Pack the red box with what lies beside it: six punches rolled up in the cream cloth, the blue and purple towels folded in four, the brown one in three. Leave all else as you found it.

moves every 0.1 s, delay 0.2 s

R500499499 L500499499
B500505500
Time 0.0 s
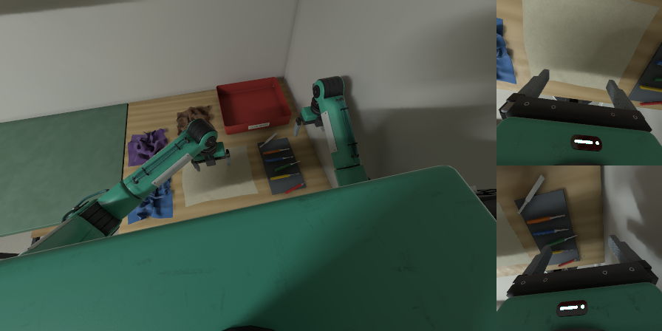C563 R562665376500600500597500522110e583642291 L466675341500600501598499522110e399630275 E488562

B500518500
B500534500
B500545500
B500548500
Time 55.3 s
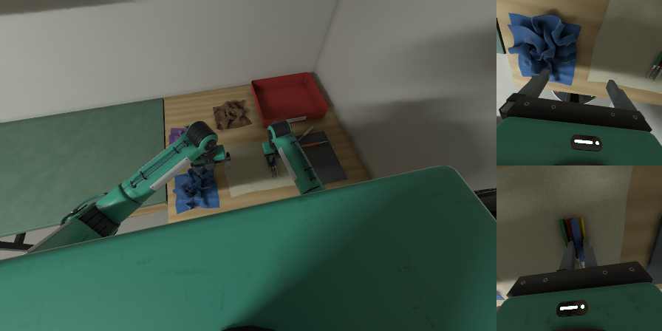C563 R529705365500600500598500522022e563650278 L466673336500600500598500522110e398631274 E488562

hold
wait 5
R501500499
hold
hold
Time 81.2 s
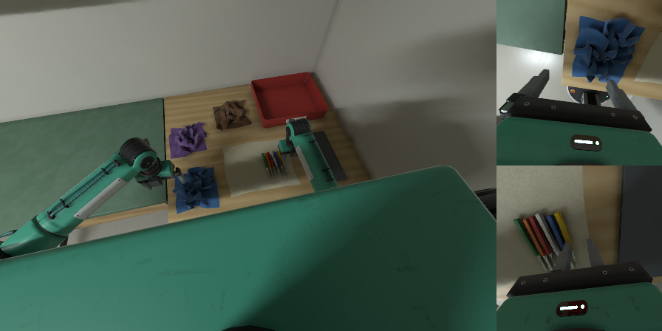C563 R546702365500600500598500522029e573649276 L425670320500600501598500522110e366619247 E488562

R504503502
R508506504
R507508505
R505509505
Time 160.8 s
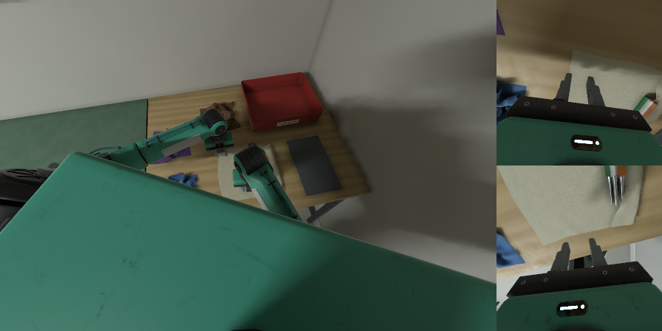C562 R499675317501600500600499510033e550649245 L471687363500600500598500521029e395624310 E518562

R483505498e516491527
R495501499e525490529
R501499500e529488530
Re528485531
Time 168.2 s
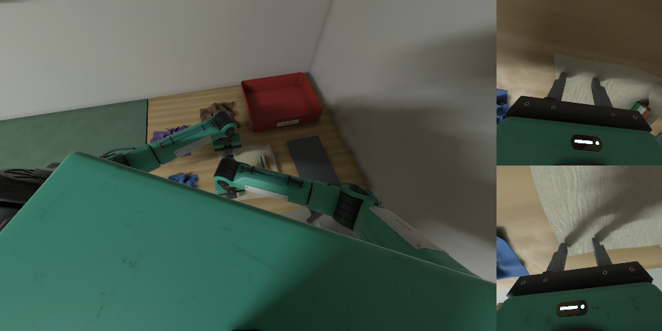C562 R483693317500600500598500521048e570627286 L478692365500600500598500521048e403628311 E518562

hold
R500500499
hold
R500501499 L501500499
R501502499 L501502499
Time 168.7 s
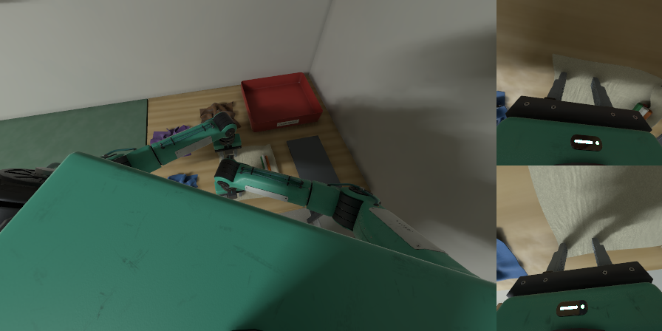C562 R484694317500600500598500521048e570628286 L479694365500600500598500521048e403628311 E518562

R501502499 L501503499
R501503499 L500503499
hold
hold
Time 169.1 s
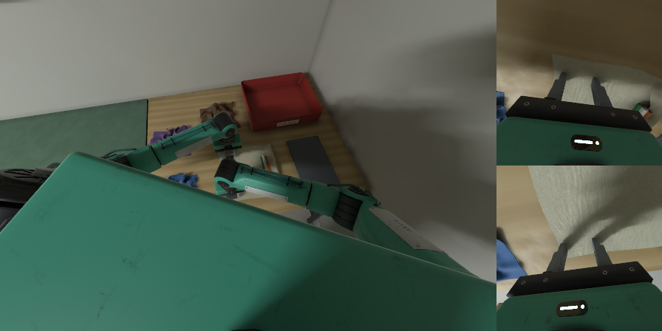C562 R483695318500600500598500521048e570628286 L479694366500600500598500521047e403629311 E518562

hold
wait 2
R501502499500500500494 L500502499500500500494
hold
hold
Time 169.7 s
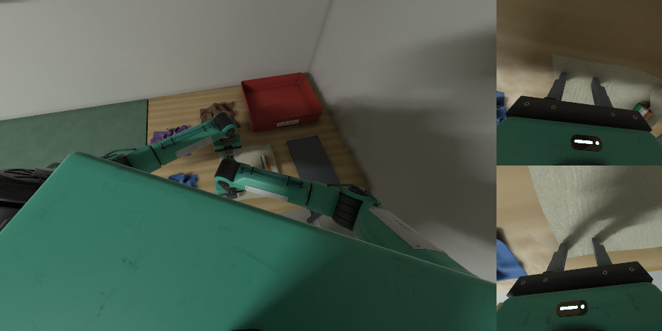C562 R483695318500600500598500521048e570628286 L479694366500600500598500521044e403629312 E518562

hold
R501503499500500499494 L500502499500500501494
hold
R501502499500500500494 L500502499500500500494
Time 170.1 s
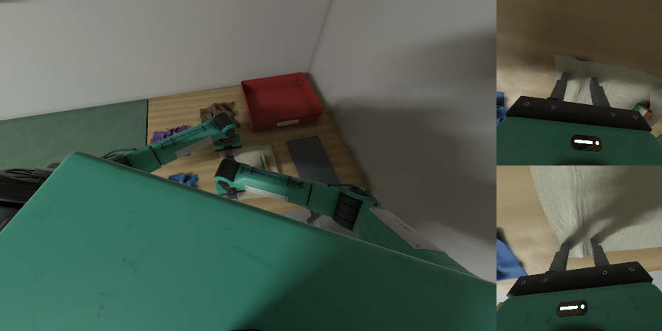C562 R483695318500600500598500521042e570628286 L479694366501600500598499521042e403629311 E518562

hold
R502503499500500500494 L499502498500500500494
hold
R502502499500500499494 L500503498500500501494
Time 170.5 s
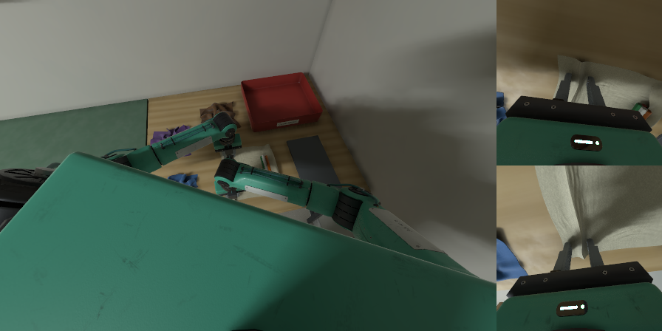C562 R483695318500600500598500521024e570628286 L479694366500600500598499521024e403629311 E518562

hold
R501503499500500500493 L500503499500500500493
L500502499
R501503499500500500496 L499502499499500500496
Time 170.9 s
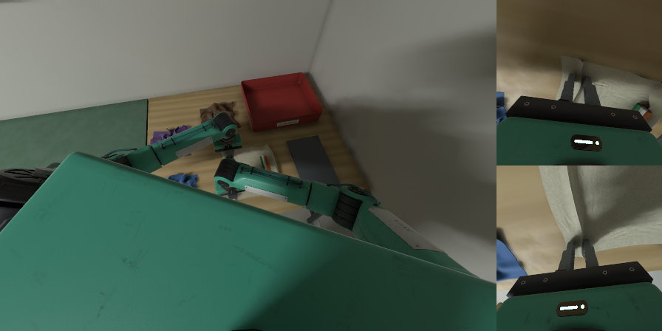C562 R483695318500600500598500521012e570628286 L479694366500600501598500521012e404629311 E518562

hold
R501502499 L500503499500500500495
hold
hold
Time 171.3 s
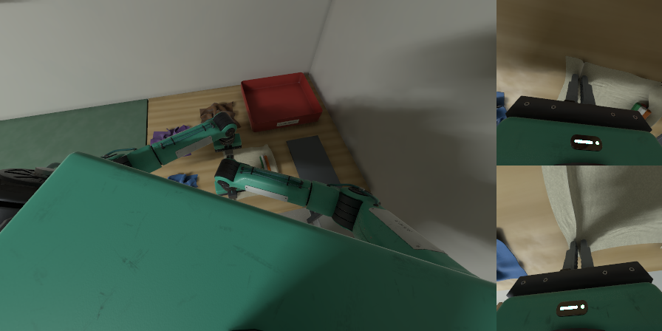C562 R483695318500600500598500521007e570628286 L479694366500600500598500521002e403629312 E518562

L499502498
R500503499500500500495
hold
R500502498
L500503499
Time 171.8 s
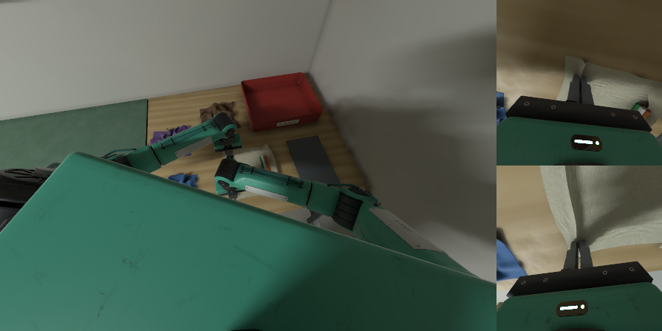C562 R483695318500600500598500521002e570628286 L479694366501600500598499521002e403629311 E518562

hold
hold
R501503498
L499502498
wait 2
R501498499 L500498499500500502500
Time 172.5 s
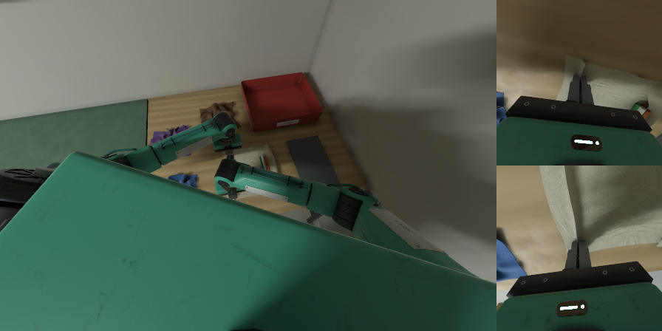C562 R483695318500600500598500521002e570628286 L479694366501600500598499521002e403629311 E518562

R502492499500500501500 L501493499
R503486499500500502500 L503487500499500502500
R505482499500500503500 L504484499499500503500
R508481500499500503500 L507483499500500503500
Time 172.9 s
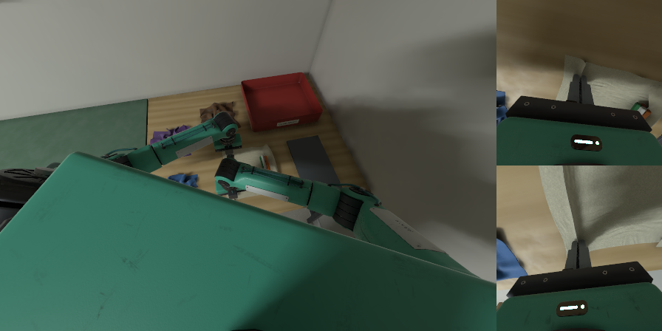C562 R484693317499600500598501521002e571628286 L479693365499600500598501521002e404628311 E518562

R510480501499500503500 L508482500500500503500
R512479502499500503500 L510481502499500504500
R515479502499500504500 L512481502499500504500
R518480502499500504500 L515482502499500504500
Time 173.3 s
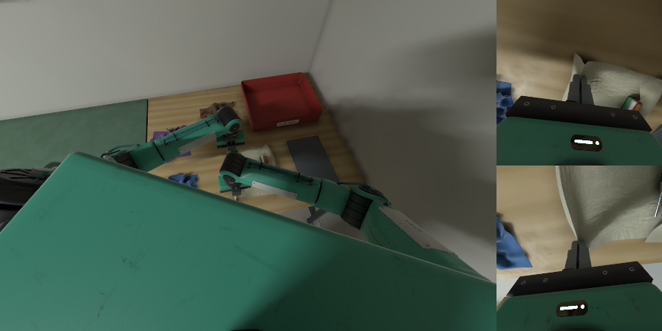C562 R487686318495600499598505521002e576626286 L481686366495600499598505521002e406627314 E518562

R520480503499500504500 L516482502499500504500
R522481504499500504500e526491500 L519482502499500504500
R525483504500500504500 L521484503499500505500
R527485504499500504500 L523486503499500505500
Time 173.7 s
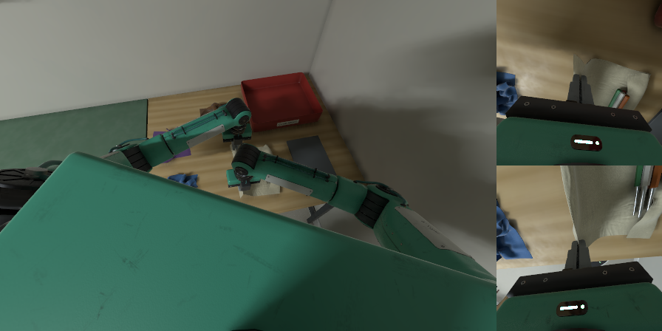C562 R494677319489599497597511521002e585624286 L487679367490599498597511521002e413627319 E518562

R528486504499500505500 L524486504500500505500
R530488505499500505500 L526488504500500504500
R531490505499500505500 L527491503499500504500
R532493506499500505500 L527494504499500505500
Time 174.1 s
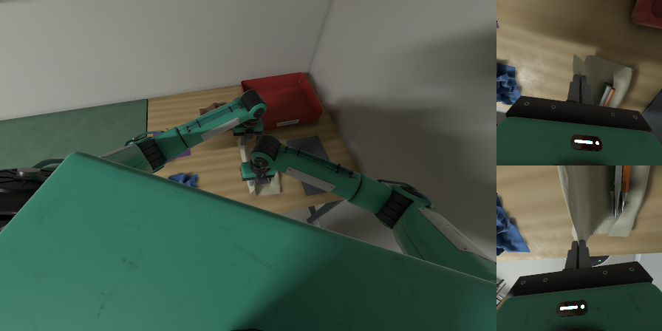C562 R504671322483598496596517521002e597621283 L496672369483598496596518521002e425625325 E518562

R531496506499500504500 L527496505499500505500
R532499505499500504500 L527499504499500504500
R531502505499500504500 L526501504500500504500
R530505505499500505500 L525504504500500505500
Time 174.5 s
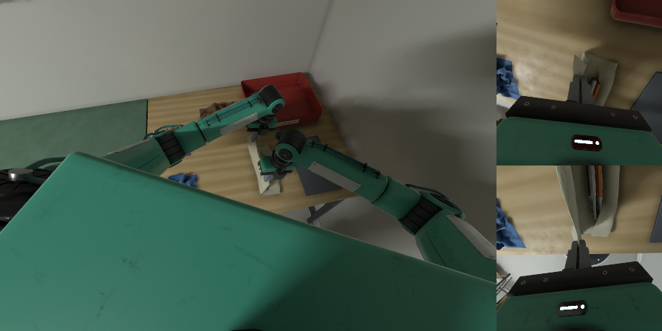C562 R516668324477597495595524521002e609618278 L506670371477597495595524520002e439623329 E518562

R528508505499500505500 L524507503499500505500
R527511505499500504500 L522510503499500504500
R524513504500500504500 L520512503500500503500
R520515504500500504500 L517513503500500503500
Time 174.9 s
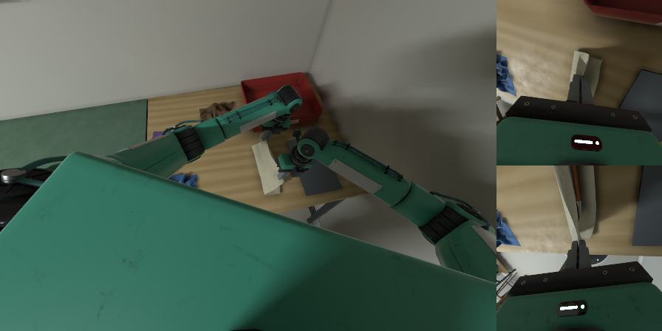C562 R530670327469595493593531520002e618617271 L518672373469595493593532520002e454620331 E518562

R518516503499500503500 L515514502500500503500
R515516503499500503500e505499495 L512515501500500503500
R513517502500500503500 L510515501500500503500
R510516501500500503500 L507514501500500503500
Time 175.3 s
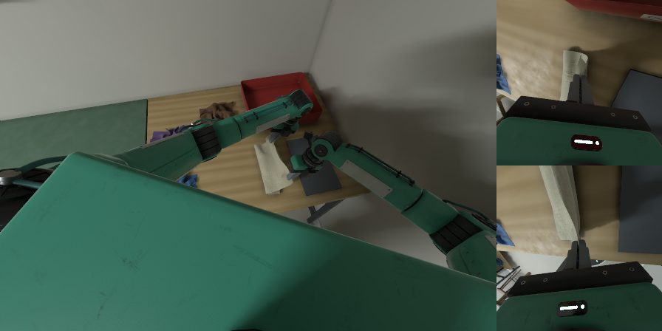C562 R540676329464593492591537520002e622617266 L526678375464593492591537520002e466617331 E518562

R508515501 L506512500500500502500
R506513501500500502500 L504511500499500502500
R504511501500500502500 L503509499
L501505499
